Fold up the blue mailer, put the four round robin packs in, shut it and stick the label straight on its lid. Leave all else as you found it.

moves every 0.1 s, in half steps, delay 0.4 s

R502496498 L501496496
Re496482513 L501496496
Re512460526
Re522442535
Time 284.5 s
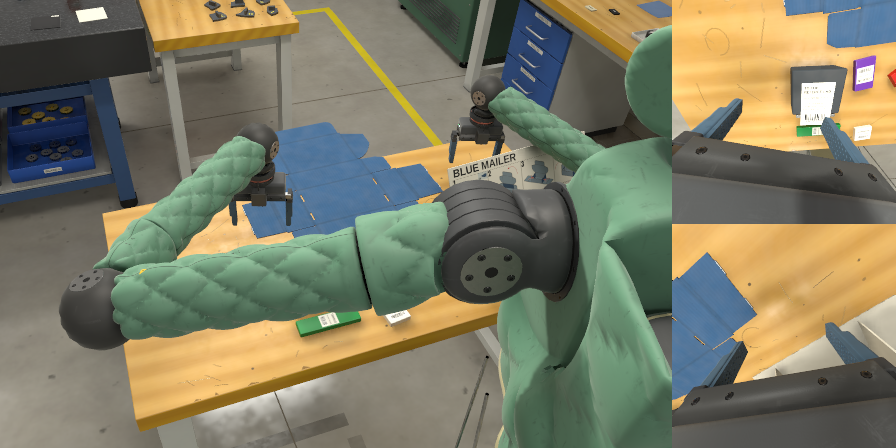C543 R605766602500600500600500504110e691724509 L467748513500600500600500504110e425682394

Re520438535
Re513438534
Re509436533
Re507434531
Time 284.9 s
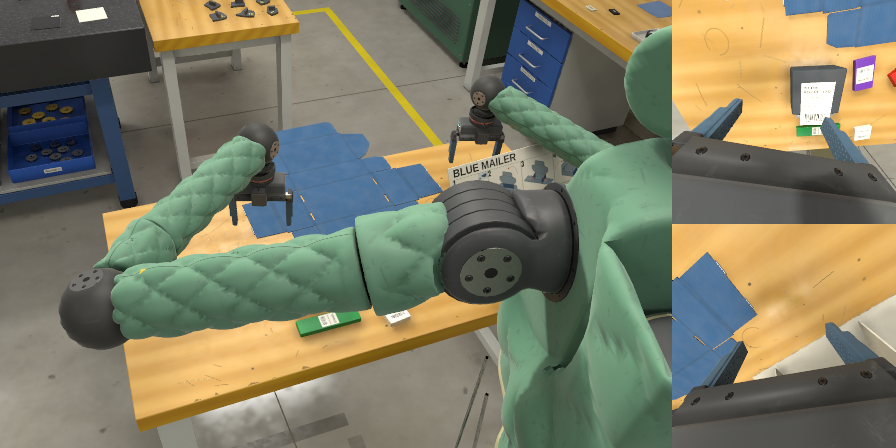C543 R605766602501600500600499504110e696717513 L467748513500600500600500504110e425682394

Re501436530
Re499434531
Re494434529
Re490432528
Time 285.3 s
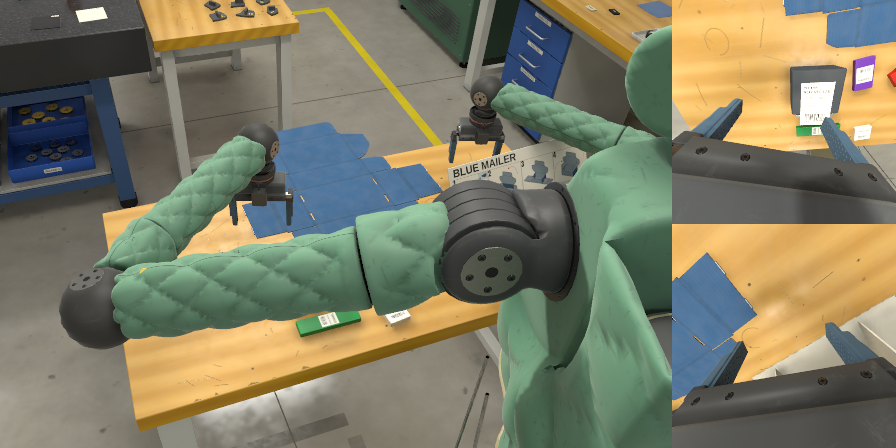C543 R605766602500600500600500504110e702703519 L467748513500600500600500504110e425682394

Re482432527
Re481434523
R502496498e473436524
Re469438523
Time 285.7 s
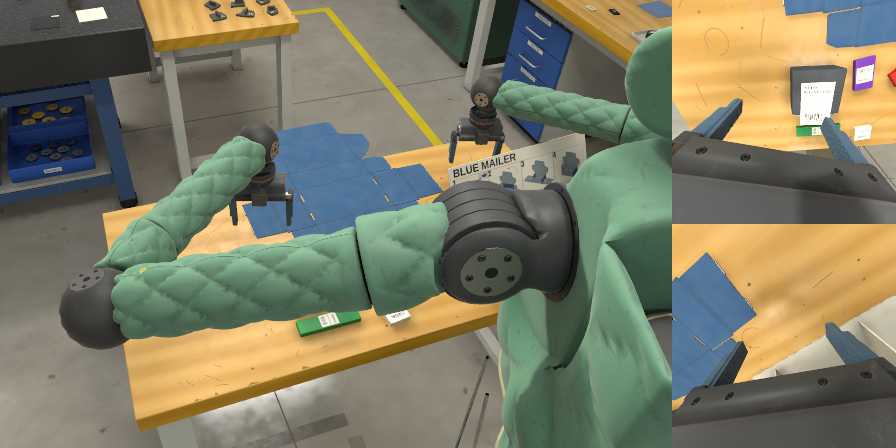C543 R605766602500600500600500504110e704688525 L467748513500600500600500504110e424682394

Re470456517
hold
hold
hold
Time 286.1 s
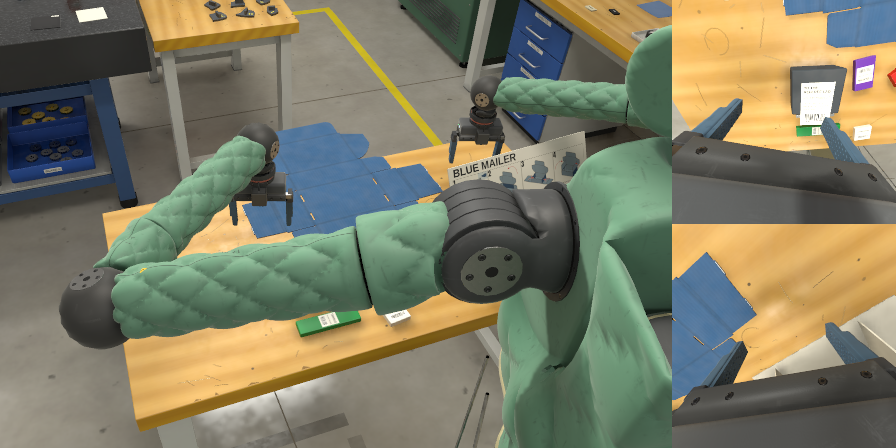C543 R605766602500600500600500504110e703673530 L467748513500600500600500504110e425682394

hold
hold
R502466498 L514492496500500500495
R502434498e497472505 L529486494500500502486
R504410497e497454509 L545478493
